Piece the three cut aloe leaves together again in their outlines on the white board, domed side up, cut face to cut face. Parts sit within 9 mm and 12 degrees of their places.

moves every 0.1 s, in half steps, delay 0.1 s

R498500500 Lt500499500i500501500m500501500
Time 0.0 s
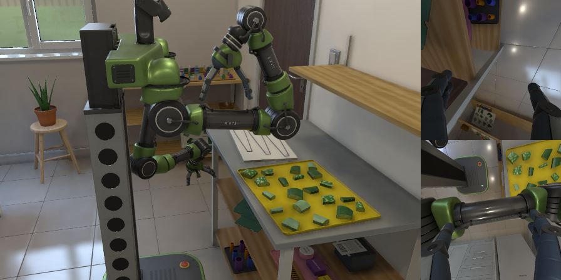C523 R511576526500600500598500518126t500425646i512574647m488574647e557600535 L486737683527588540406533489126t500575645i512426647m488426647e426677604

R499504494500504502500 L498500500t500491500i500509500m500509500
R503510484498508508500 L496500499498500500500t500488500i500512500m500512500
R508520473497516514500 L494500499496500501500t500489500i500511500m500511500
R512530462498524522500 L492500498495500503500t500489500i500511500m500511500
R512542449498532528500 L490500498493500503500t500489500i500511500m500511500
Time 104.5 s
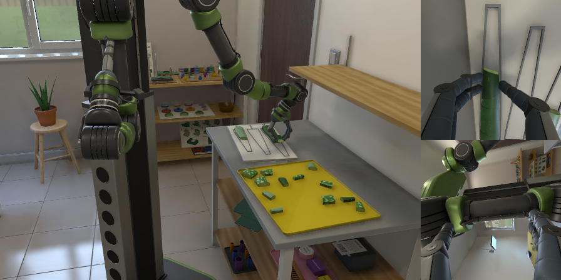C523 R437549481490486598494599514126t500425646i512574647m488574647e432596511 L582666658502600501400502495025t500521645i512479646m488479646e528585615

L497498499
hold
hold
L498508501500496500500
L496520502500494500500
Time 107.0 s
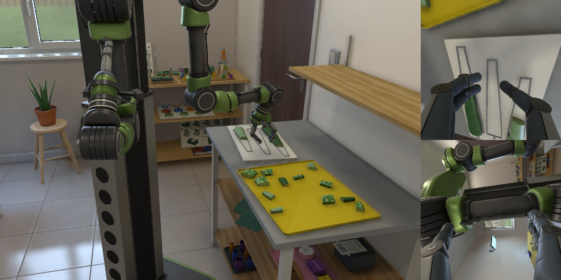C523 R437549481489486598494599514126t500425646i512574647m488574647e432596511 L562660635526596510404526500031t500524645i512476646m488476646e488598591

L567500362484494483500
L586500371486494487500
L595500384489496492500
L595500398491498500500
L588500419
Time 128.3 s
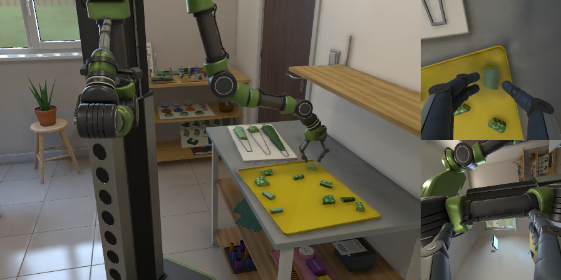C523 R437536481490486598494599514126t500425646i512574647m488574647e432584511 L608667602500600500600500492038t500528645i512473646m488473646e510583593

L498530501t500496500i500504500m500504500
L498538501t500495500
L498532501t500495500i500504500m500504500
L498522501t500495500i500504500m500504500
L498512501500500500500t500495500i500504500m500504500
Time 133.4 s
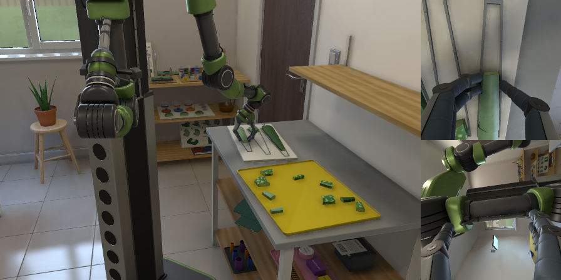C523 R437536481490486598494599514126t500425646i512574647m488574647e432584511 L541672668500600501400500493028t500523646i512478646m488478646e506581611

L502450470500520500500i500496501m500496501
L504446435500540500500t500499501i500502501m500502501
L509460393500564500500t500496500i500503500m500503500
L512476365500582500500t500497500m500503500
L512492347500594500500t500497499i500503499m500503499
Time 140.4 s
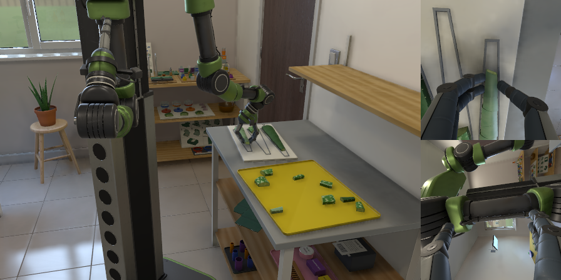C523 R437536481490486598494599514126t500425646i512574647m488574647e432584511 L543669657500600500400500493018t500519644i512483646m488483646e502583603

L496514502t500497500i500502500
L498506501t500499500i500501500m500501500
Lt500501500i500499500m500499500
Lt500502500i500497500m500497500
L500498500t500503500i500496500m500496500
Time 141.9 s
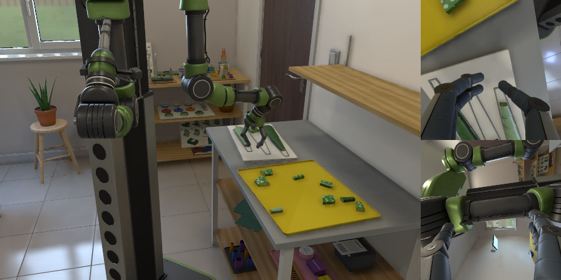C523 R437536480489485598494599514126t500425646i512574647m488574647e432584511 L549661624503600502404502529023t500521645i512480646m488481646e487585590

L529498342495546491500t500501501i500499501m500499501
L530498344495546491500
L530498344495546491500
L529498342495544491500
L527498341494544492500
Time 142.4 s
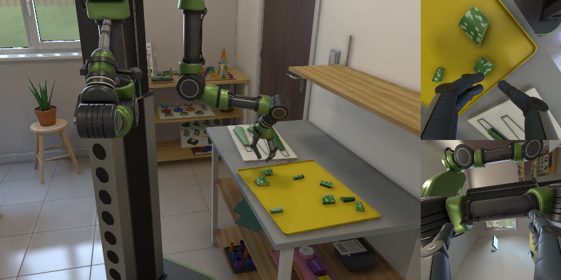C523 R437536481489486598494599514126t500425646i512574647m488574647e432584511 L556661590509600499421508560024t500521646i512480647m488480647e481585591

L522498341493544495500
L517498339494544497500
L514498339495544498500
L509500337498544501500
L503502340499544503500
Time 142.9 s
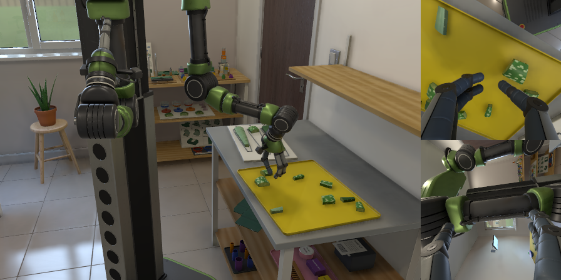C523 R437536481489486598494599514126t500425646i512574647m488574647e432584511 L560660555511599493445512583024t500521646i512480647m488480647e491585589

L496508351504542507500
L486516367508538511500
L482524394511532512500
L482528419513526511500
L487524446509518509500
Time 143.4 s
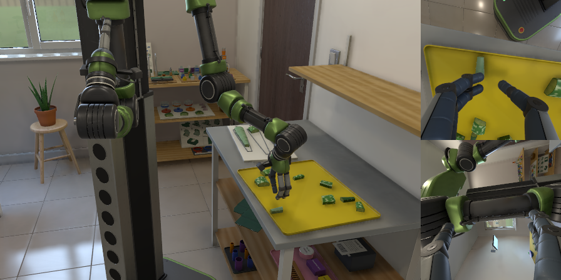C523 R437536480490485598494599514126t500425646i512574647m488574647e432584511 L558664525503600497471504596024t500521646i512480647m488480647e505582572

L495516464505512504500
hold
L499502494
hold
hold
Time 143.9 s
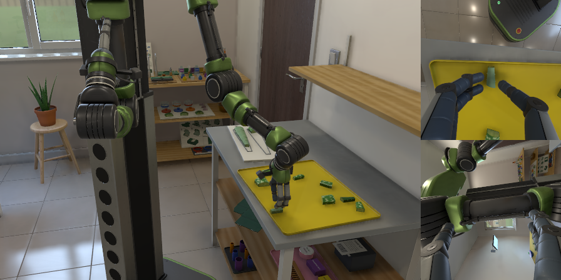C523 R437536480490485598494599514126t500425646i512574647m488574647e432584511 L557667519500600500478500597024t500521646i512480647m488480647e511578563

hold
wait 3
L502500504
hold
hold
L498498501
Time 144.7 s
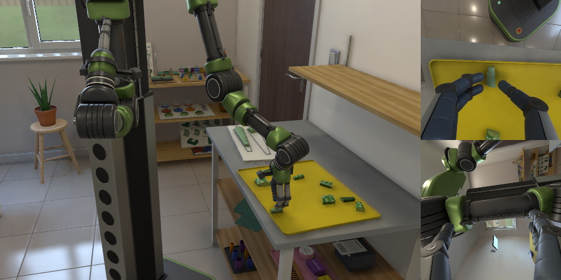C523 R437536480490485598494599514126t500425646i512574647m488574647e432584511 L558667519500600500478500597024t500521646i512480647m488480647e511578563

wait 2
L497516504
L497532504t500495500i500505500m500505500
L497538504t500494500i500506500m500506500
L498530501t500494500i500506500m500506500
L498522501t500494500i500506500m500506500
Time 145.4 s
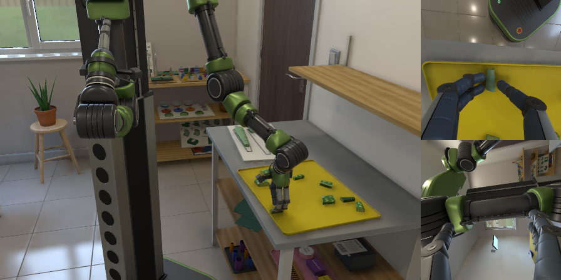C523 R437536480490485598494599514126t500425646i512574647m488574647e432584511 L557672519500600500478500597018t500518646i512483647m488483647e512577561

L498514501t500494500i500506500m500506500
Lt500497499i500503499m500503499
Lt500494497i500504498m500505498
hold
L499500503i500504498m500504498
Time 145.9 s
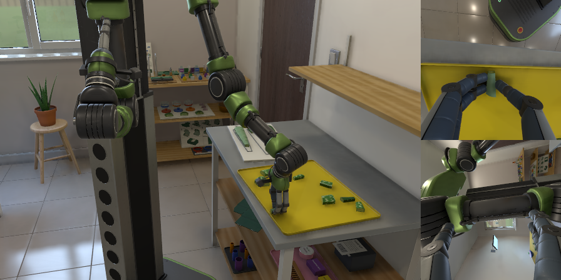C523 R437536480490485598494599514126t500425646i512574647m488574647e432584511 L557674519500600500478500597012t500515646i512486647m488486647e513576560

L497484504
L499466507
L504442520496494497500
L506430542492486493500
L513440579485474490500
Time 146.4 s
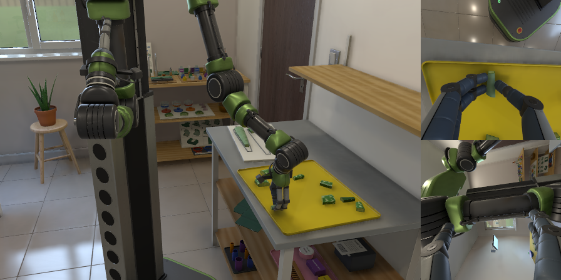C523 R437536480490485598494599514126t500425646i512574647m488574647e432584511 L557670520500600500477500597010t500514645i512487647m488487647e511578563

L515458614485462488500
L511478641487456489500
L505490651491454491500
L499498652495454496500
L495500652499454498500
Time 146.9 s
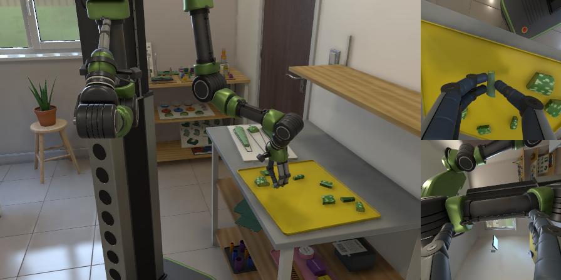C523 R437536481490485598494599514126t500425646i512574647m488574647e432584511 L560661543509599491452512587010t500514645i512487647m488487647e497585584

L489500651502456499500
L485500651504456500500
L482500650505456502500
L480502651505456504500
L478502650505456504500
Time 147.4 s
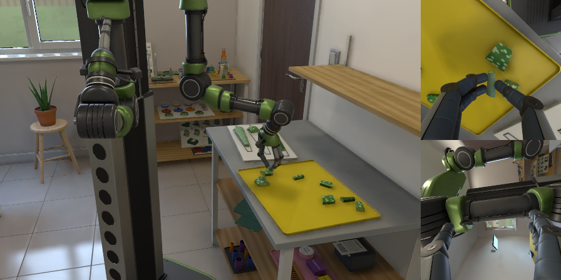C523 R437536480490485598494599514126t500425646i512574647m488574647e432584511 L558661577512599495426512566010t500514645i512487647m488487647e484585592

L473502650504456507500
L470502649504456507500
L470502649504454507500
L470502649504454507500
L471504647502454508500
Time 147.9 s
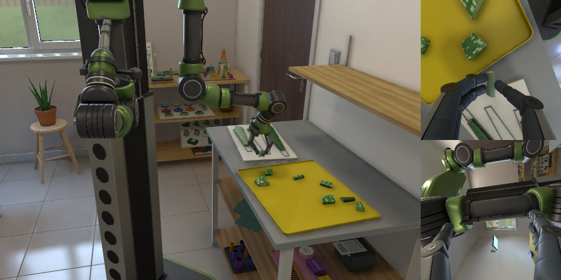C523 R437536481490485598494599514126t500425646i512574647m488574647e432584511 L553661610508600499408508538010t500514645i512487647m488487647e482585590

L472508635500456509500
L471514620500458509500
L473516598499464507500
L475518577499470507500
L483514554498478505500
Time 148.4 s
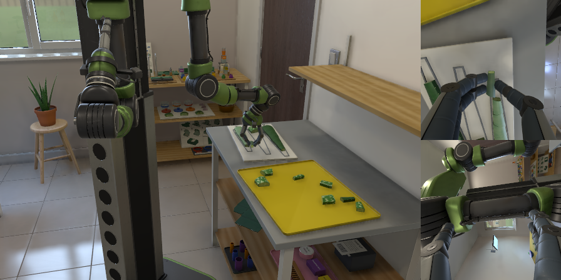C523 R437536481490486598494599514126t500425646i512574647m488574647e432584511 L546663638503600500400503506010t500514645i512487647m488487647e492585593

L491510534500486504500
L496506518
L498502508
hold
hold
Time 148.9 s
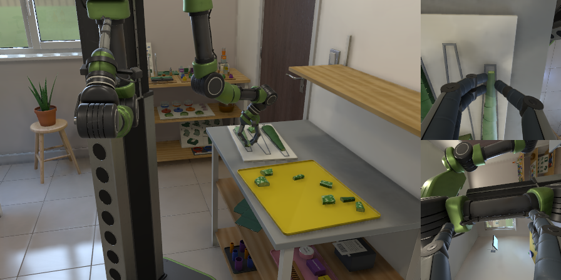C523 R437536481490486598494599514126t500425646i512574647m488574647e432584511 L544666645500600500400500495010t500514645i512487647m488487647e496585597

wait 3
L499498498
hold
hold
L497500499
hold
hold
L500510500499498498500
L503520501
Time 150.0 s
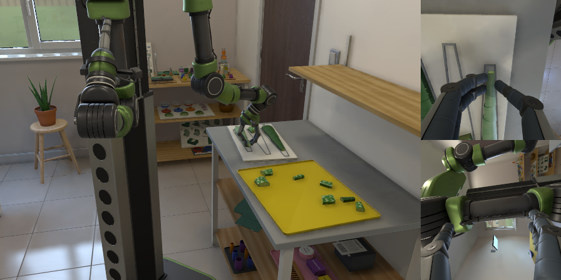C523 R437536481490486598494599514126t500425646i512574647m488574647e432584511 L544666645500600500400500495010t500514645i512487647m488487647e496585597

L502528504
L501526506
L499520507
L498514505t500496499i500503499m500503499
L498508501t500499500i500501500m500501500
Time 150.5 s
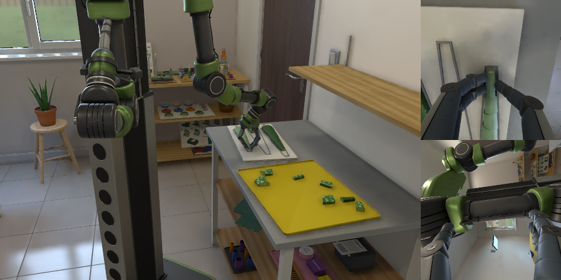C523 R437536481490486598494599514126t500425646i512574647m488574647e432584511 L545671646500600500400500494010t500514645i512487647m488487647e498584598

Lt500501500i500499500m500499500
Lt500503500i500498500m500497500
L497500499t500504500i500496500m500496500
L498484501t500504500i500495500m500495500
L503462496502500499500t500505500i500492500m500492500
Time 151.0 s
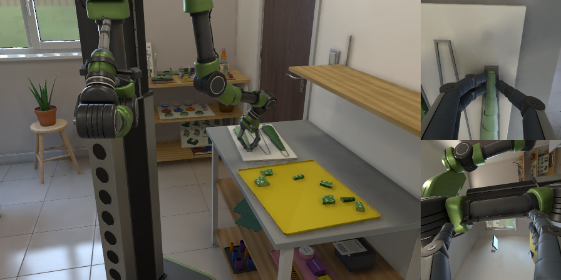C523 R437536481490486598494599514126t500425646i512574647m488574647e432584511 L544672646500600500400500494015t500517645i512486646m488485646e499584599

L517444477505500493500i500495500m500495500
L535438450509502484500t500504500i500496500m500496500
L548452411510500477500t500510500i500490500m500490500
L554468376507496474500t500514500i500486500m500486500
L550484356501490477500t500512500
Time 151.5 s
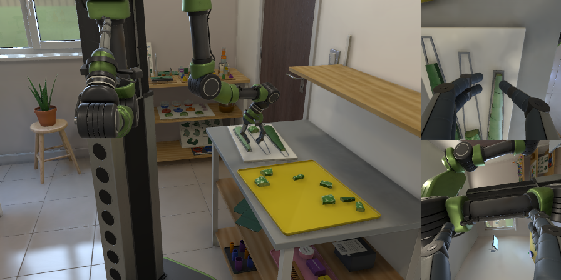C523 R437536481490486598494599514126t500425646i512574647m488574647e432584511 L550662639508600505400508495031t500525646i512477646m488477646e492585593

L545492345496486480500
L534496342493484486500
L524498340488484490500
L508502340486484499500
L491506342484484504500
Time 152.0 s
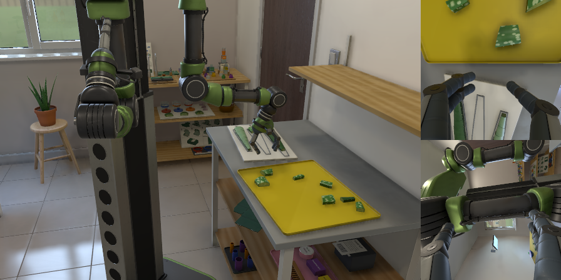C523 R437536481489485598494599514126t500425646i512574647m488574647e432584511 L560659606521598505403521485054t500536645i512465646m488465646e482585590

L471514355486488512500
L458522373489492517500
L452528401493496522500
L456530426497498520500
L468524449499500514500
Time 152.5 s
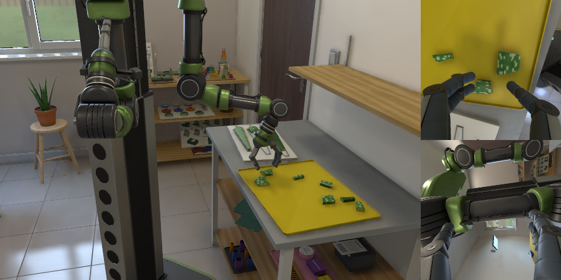C523 R437536480490485598494599514126t500425646i512574647m488574647e432584511 L554663575512599500404512476054t500536645i512465646m488465646e482585592

L482518466498500508500
L492508481
hold
L499500498
hold
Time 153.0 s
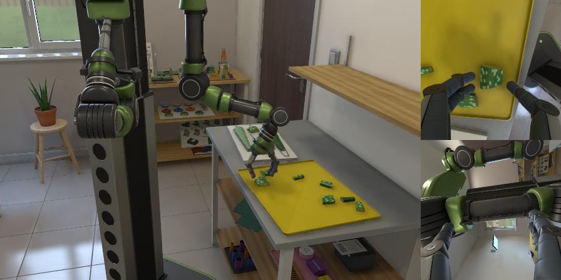C523 R437536481490485598494599514126t500425646i512574647m488574647e432584511 L550666567505600499403505476054t500536645i512465646m488465646e484585592

hold
hold
hold
L499500503
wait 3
L498518501502500504500
L500536500501500506500t500496500i500504500m500504500
L500540500502500508500t500495500i500505500m500505500
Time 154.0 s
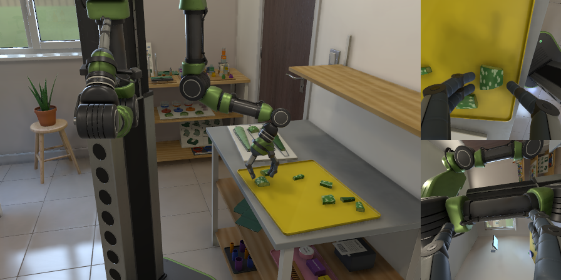C523 R437536481490485598494599514126t500425646i512574647m488574647e432584511 L550668568504600499403504476054t500536645i512465646m488465646e485585592

L500534500t500495500i500505500
L498522501502500504500t500495500i500505500m500505500
L498514501t500495500i500505500m500505500
L498506501501500502500t500498500i500501500m500501500
Lt500495498i500503499m500503499
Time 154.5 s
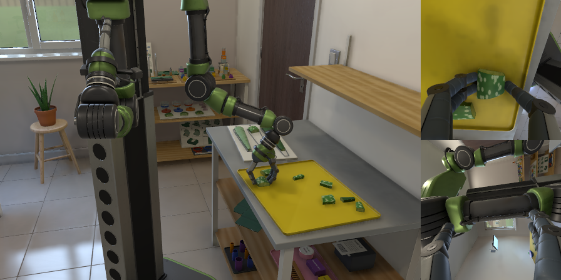C523 R437536480490485598494599514126t500425646i512574647m488574647e432584511 L550674568501600500403501476044t500531646i512470647m488470647e490585590

Lt500495498i500504499
L498498501t500494499i500505499m500505499
L498482501498500496500
L501462506498500492500
L513448529498498488500
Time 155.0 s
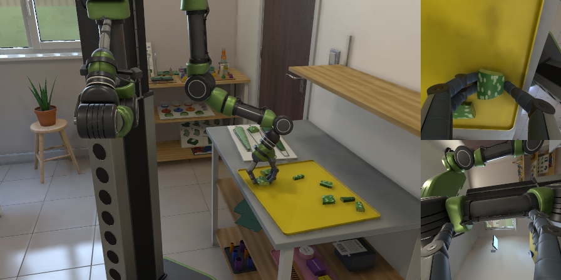C523 R437536481490485598494599514126t500425646i512574647m488574647e432584511 L550673568501600500403501476041t500529645i512471646m488471646e489585590

L529446559498498483500
L546454596500500479500
L556464622504502478500i500505499
L553474642509504482500
L544480651510508485500
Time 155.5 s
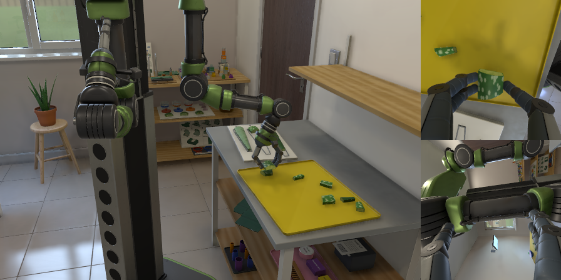C523 R437536481490485598494599514126t500425646i512574647m488574647e432584511 L559663585515599499404514476040t500528645i512472646m488472646e484585591

L531482658513510491500
L519482660513512495500
L506484662513512500500
L500484663511512503500
L491486663509510509500
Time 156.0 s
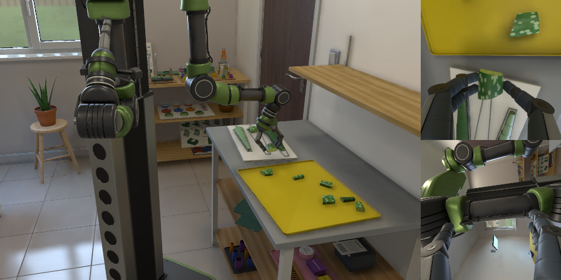C523 R437536481490485598494599514126t500425646i512574647m488574647e432584511 L565659619520598505403521485039t500528645i512472646m488472646e490585591

L486486661505510513500
L480488662502508517500
L477488662499506519500
L477488662496504518500
L479488661495502516500
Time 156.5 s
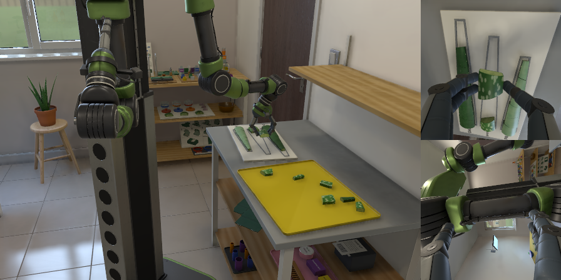C523 R437536481490486598494599514126t500425646i512574647m488574647e432584511 L561657655510599505401511491039t500528645i512472646m488472646e503583601

L480488651494500514500
L484486637493500513500
L491486616494502510500
L495488593
L498490564
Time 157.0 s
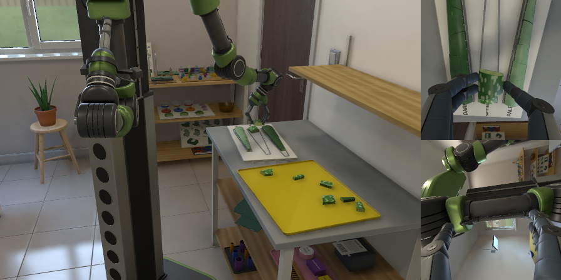C523 R437536481490486598494599514126t500425646i512574647m488574647e432584511 L558655685501600499400501492039t500528645i512472646m488472646e519574624

L499492541
hold
L499496507
L498498501
hold
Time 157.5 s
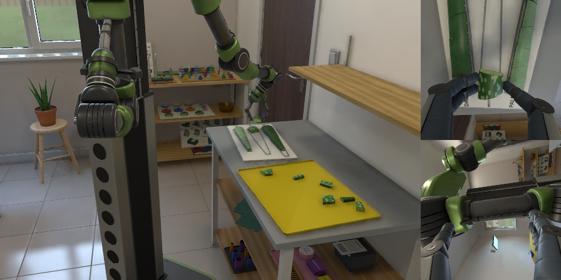C523 R437536481490486598494599514126t500425646i512574647m488574647e432584511 L558654693500600500400500492039t500528645i512472646m488472646e523568632

hold
hold
hold
L496498497
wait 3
R497502499
R497510499e500510500 L499508498e499512498
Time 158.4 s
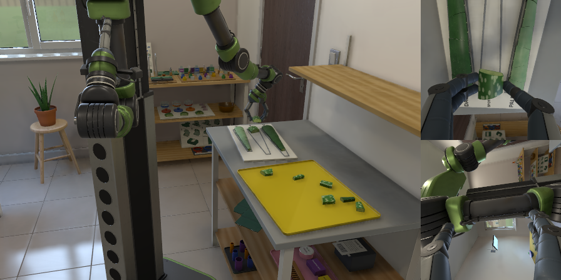C523 R437536481490486598494599514126t500425646i512574647m488574647e432584511 L558654693500600500400500492039t500528645i512472646m488472646e523568632

R497526499e500528500 L499524498e499528498
R496544497e500544500 L499542498e500544500
R496554497e500550500 L497550499e500550500
R496552497e500552500 L497550499e500552500
R497540499e500544500 L497538499e499546498
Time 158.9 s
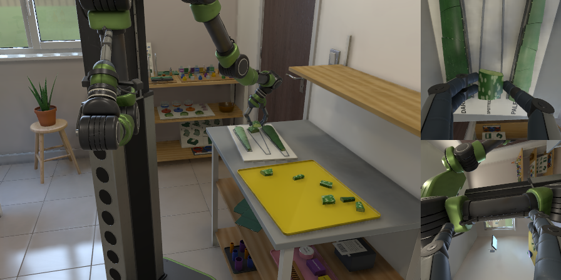C523 R437544481490485598494599514126t500425646i512574647m488574647e432590511 L558661692500600500400500492039t500528645i512472646m488472646e523574632

R497522499e500528500 L497522499e499528498
hold
hold
hold
L499510498
L502522499
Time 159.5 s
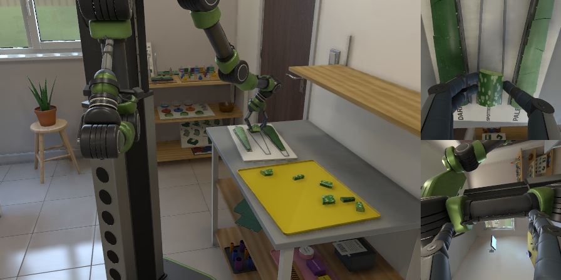C523 R437548481490486598494599514126t500425646i512574647m488574647e432596511 L558666692500600500400500492039t500528645i512472646m488472646e523580632

L501530502
L500526504
L497520504
L496512502503498501500i500503500
Lt500499500i500501500m500501500
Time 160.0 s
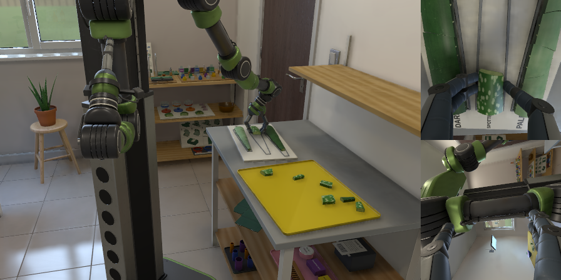C523 R437548481490486598494599514126t500425646i512574647m488574647e432596511 L558671693500600500400500492039t500528645i512472646m488472646e526577635

L497502499t500501500i500499500m500499500
L497502499500500500500t500502500i500498500m500498500
L497498499t500503500i500496500m500496500
L498482501t500504500i500495500m500495500
L502464495t500507500i500491501m500491501
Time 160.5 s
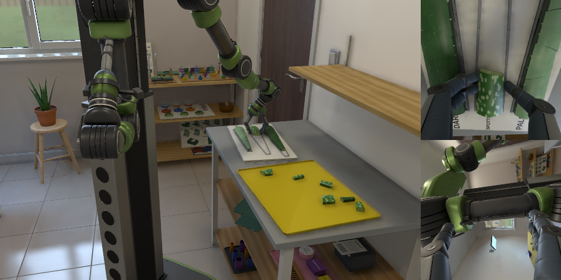C523 R437548481490486598494599514126t500425646i512574647m488574647e432596511 L558672693500600500400500491042t500531645i512471646m488471646e526576636

L509454466503490496500i500494500m500494500
L523456431505480493500t500501500i500500501m500500501
L547466400513468482500t500498500m500503500
R496502497 L572474385517460473500m500503500
L583484375515452465500i500501500
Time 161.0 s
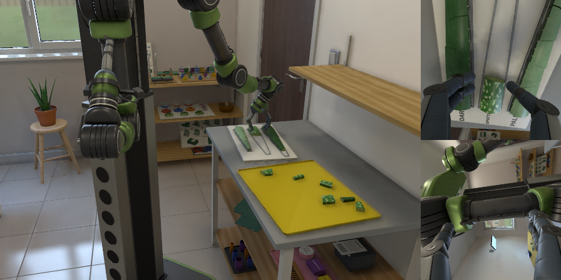C523 R437548481490486598494599514126t500425646i512574647m488574647e432596511 L562664684504600504402505481052t500535645i512466647m488466647e520585624

L585488369511448465500
L574494361501444468500
L561498355493444474500
L545500350484444483500
L532502347480446492500
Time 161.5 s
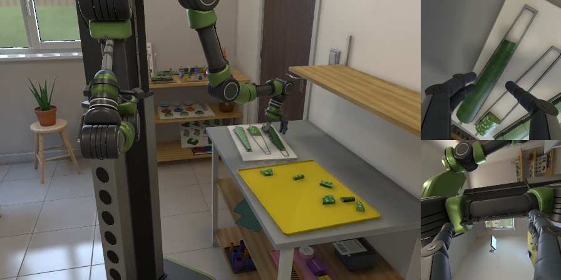C523 R437548481489486598494599514126t500425646i512574647m488574647e432596511 L580662655523596517420528447050t500534645i512467647m488467646e511593607

L517504344476450501500
L507508342474454507500
L503510342474458511500
L505510343477458512500
L507512342481460515500
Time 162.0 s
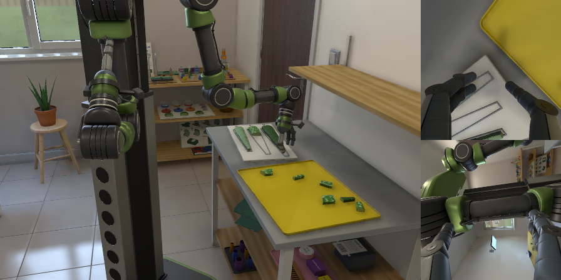C523 R437548481489486598494599514126t500425646i512574647m488574647e432596511 L585663621517598510446518418050t500534645i512467647m488467646e506595598

L509512341483460516500
L513510341486462516500
L519508343490460515500
L531506345492458511500
L541506347494456506500
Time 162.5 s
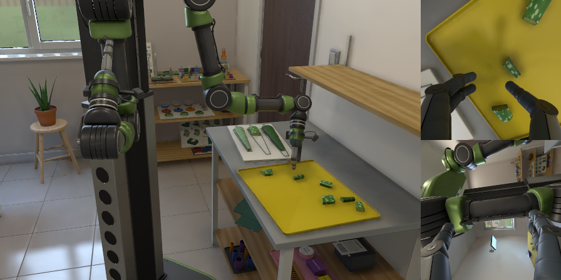C523 R437548481490486598494599514126t500425646i512574647m488574647e432596511 L587665587503600503472503404050t500534645i512467647m488467646e506595593

L552504350496454502500
L558502354497454499500
L558502365497456499500
L555502378497460499500
L546504399499466498500
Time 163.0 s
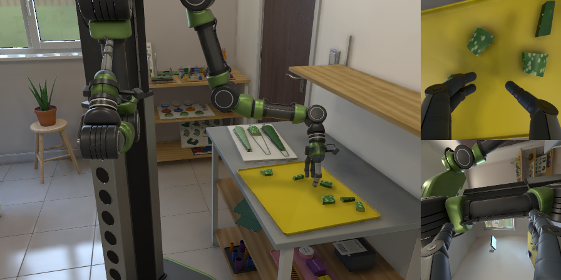C523 R437548481490486598494599514126t500425646i512574647m488574647e432596511 L598666554499600501505501400050t500534645i512467647m488467646e514593586

L538504419499472498500
L526504443499480498500
L516502462499486498500
L508500480
hold
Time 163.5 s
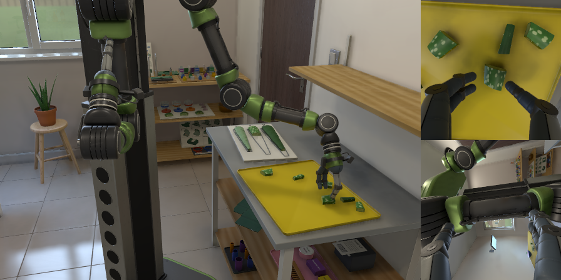C523 R437548480490485598494599514126t500425646i512574647m488574647e432596511 L606668537499600501525501403050t500534645i512467647m488467646e523590580

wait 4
L499498503
hold
L499500503
L499500503
hold
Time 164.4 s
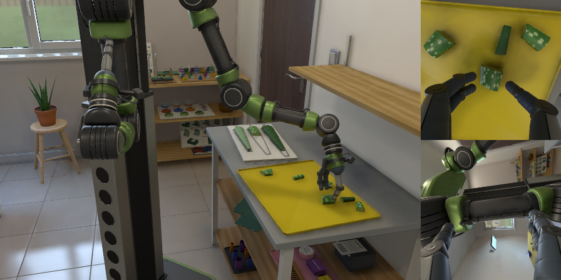C523 R437548481490485598494599514126t500425646i512574647m488574647e432596511 L607668536500600501526501403050t500534645i512467647m488467646e523590579

hold
hold
L498512501
L499526503t500496500i500505500m500504500
L499534503499498498500t500495500m500505500
L501530502t500495500i500506500m500505500
